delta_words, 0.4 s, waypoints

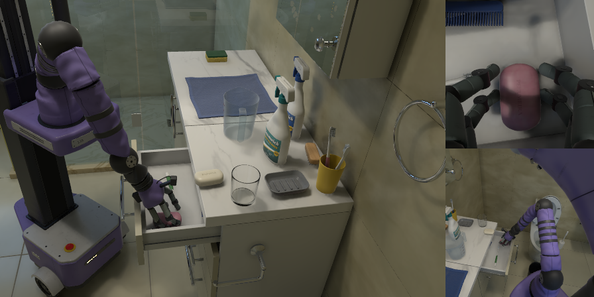R -98 904 862, 50 87 4, 8 0 -100, 46, tips 18 -31 147, 18 31 147, -18 32 147, -18 -32 147. Camera 937, 4 60 80, 100 -6 0

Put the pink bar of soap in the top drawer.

R up 1 tipaway 0 open 34t500483500i500518500m500498498r500501498
